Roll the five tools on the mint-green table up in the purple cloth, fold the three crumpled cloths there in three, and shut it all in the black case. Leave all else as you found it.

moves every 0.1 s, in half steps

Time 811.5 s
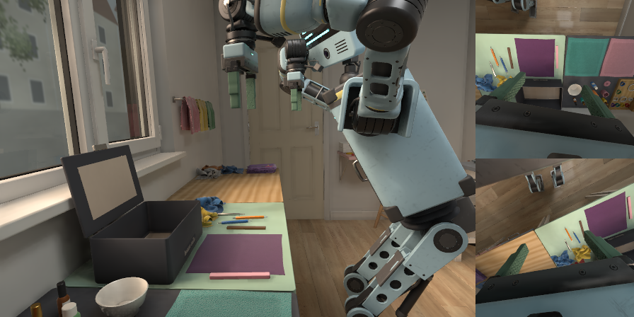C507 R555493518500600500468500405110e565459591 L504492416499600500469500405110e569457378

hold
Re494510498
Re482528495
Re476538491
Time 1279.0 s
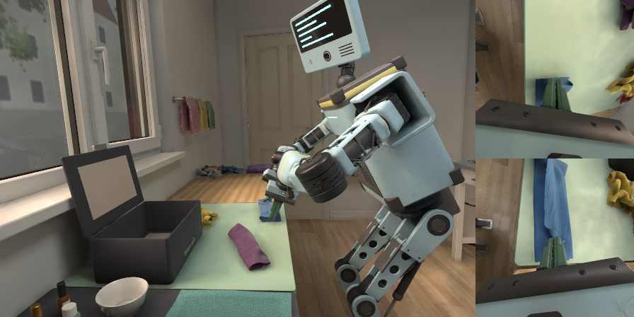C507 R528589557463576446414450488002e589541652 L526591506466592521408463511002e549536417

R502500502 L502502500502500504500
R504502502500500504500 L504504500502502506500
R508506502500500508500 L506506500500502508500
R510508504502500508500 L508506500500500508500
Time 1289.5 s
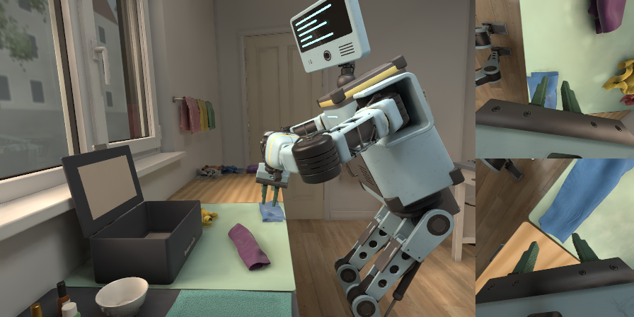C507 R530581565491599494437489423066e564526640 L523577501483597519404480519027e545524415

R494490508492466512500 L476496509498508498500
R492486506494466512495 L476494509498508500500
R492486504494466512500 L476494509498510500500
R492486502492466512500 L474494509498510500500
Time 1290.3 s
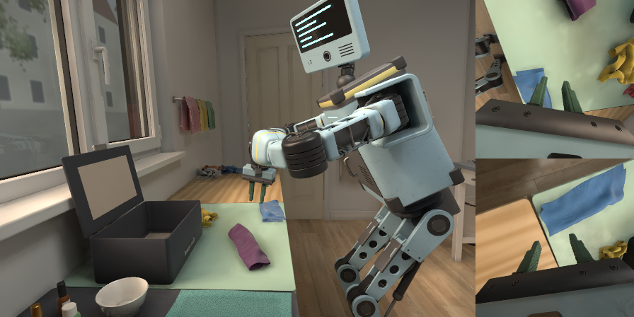C507 R527576567480595476485473405056e572522650 L512575505487598517408482533030e540522422

R498486498494466510500 L472498513498508500500
R496484498492466512495e515486515 L472498513498508500500
R496484498492466512500e515486515 L470498511498508500500
R496484498494468512500e515490513 L468498511498510500500
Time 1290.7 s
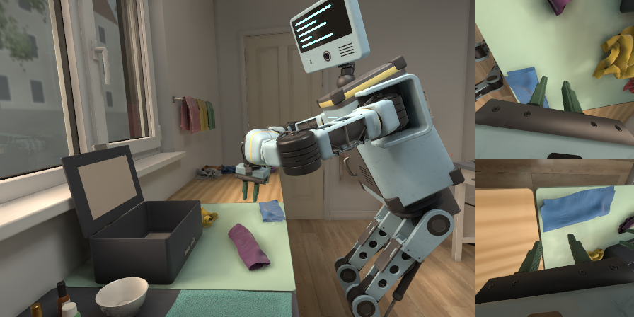C507 R526572566479591465515468407051e575520653 L506574508488598516410482540030e537521426

R498486496495468516500e514494511 L468500511498510500500
R496484496493470520495 L470500513498510500500
R496484496493474522500 L470502513496512500500
R494480494495478526496 L467500515496514502500
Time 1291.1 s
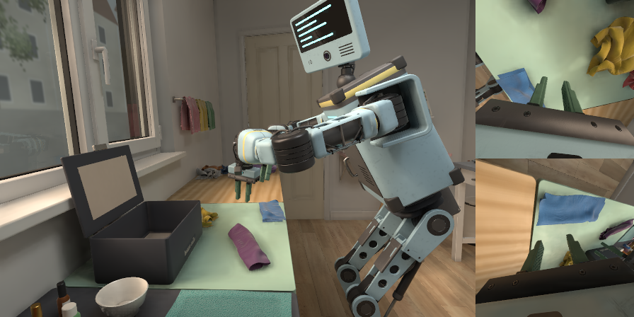C507 R525568566475586456540468414046e579519656 L499574511490598515414484548030e534520431

R494480492495478528500 L465502515496514500500
R494480490493478528497 L465502515496514500500
R494480488493478528500 L463502517494514500500
R495480486493478528497 L463502517494512500500e485488539
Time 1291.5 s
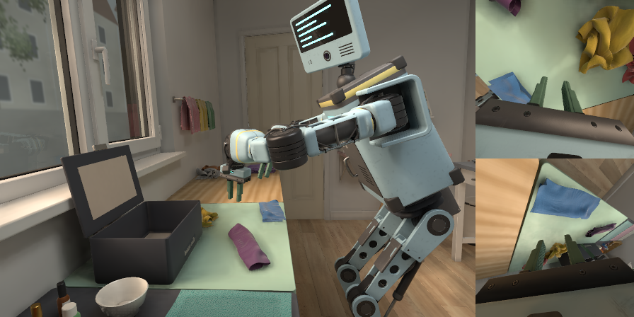C507 R524564564465578448559475423039e583519658 L491575515491599512420486558030e531519439

R495480486495478528500 L461504517496512500500e487488538
R495478484495478528497 L461504517496514502500
R495476482493478528500 L459504520496514502500
R495478482493478528500 L459506520496514500500
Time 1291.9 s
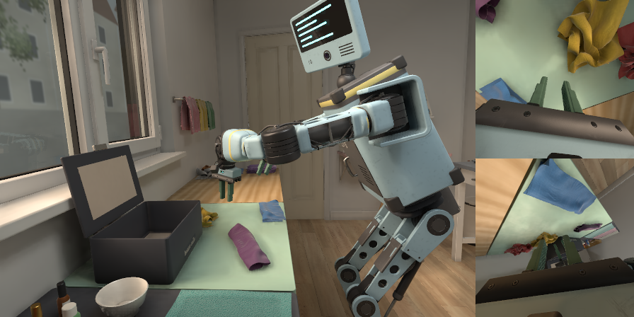C507 R523559560459568439575487435033e586519660 L483576518492599510426487566030e529518448

R497480482495480526500 L463504519496512500500
R497482484495482522497 L469504515496510500500
R500486488497488516500 L476502511498508502500
R500492492496492510500 L484502507
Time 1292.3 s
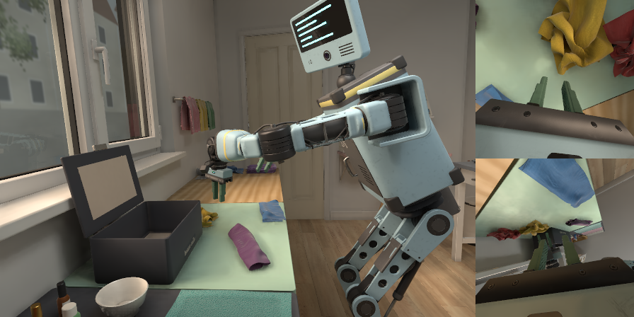C507 R522556557457559432584497445030e587519660 L476577522493599508431490571030e528517457

R500496496 L490500504
L496500502500500500500
hold
hold
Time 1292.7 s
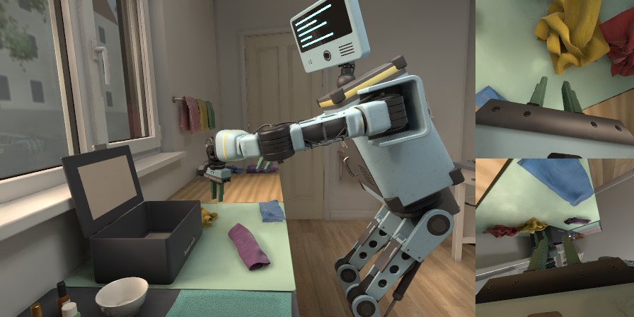C507 R522555557457557430585499447030e587519660 L475577522493599508432489572030e528517458

L496508500500500500503
L490518502500498502505
L486528505502498502500
L484536505502496504500
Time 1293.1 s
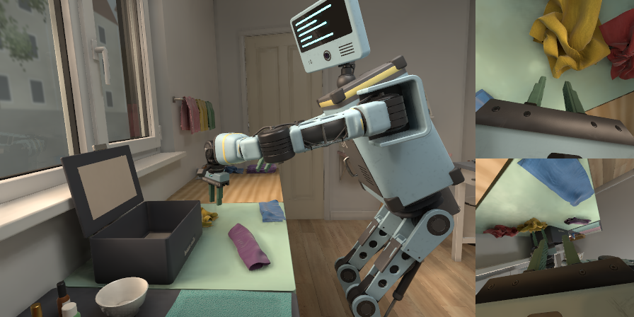C507 R522555557457557430585499447030e587519660 L473581523492599509431488571035e528519460

L486542505502496504500
L488544504
L490540504
L494536504
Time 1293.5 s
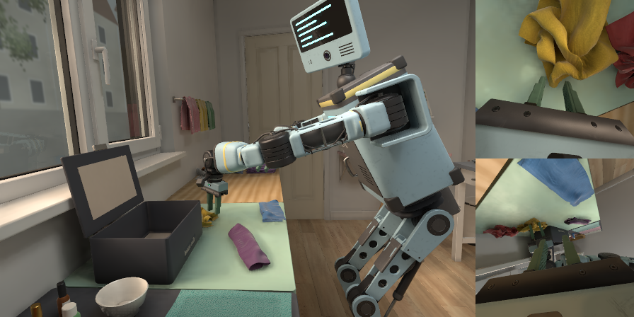C507 R522555557457557430585499447030e587519660 L471589524491599509430487570035e529523464

L498526504
L500518502
L500508502
hold
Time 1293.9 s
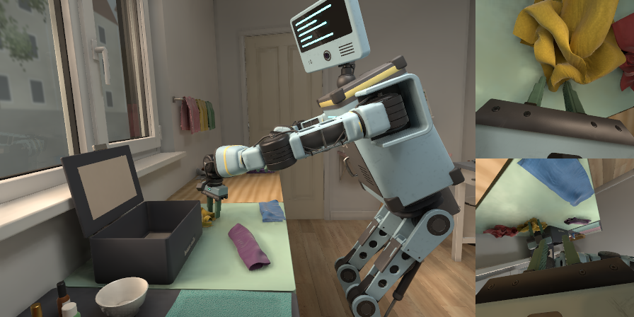C507 R522555557457557430585499447030e587519660 L470593524490599509430487570035e530525466

hold
L500500500502498500495
L500500500502498500482
hold
L500500500500500500492
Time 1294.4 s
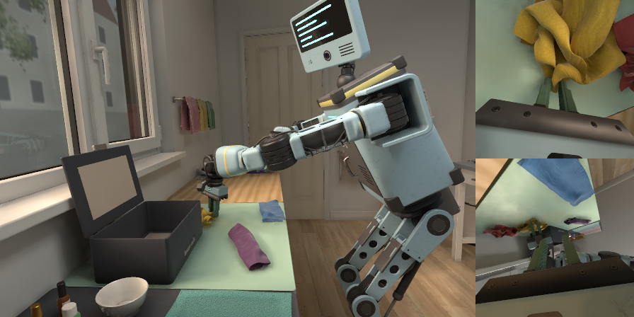C507 R522555557457557430585499447030e587519660 L470593524490599510430486570017e530525465

L500500500500500502492
L500500500500500502495
hold
hold
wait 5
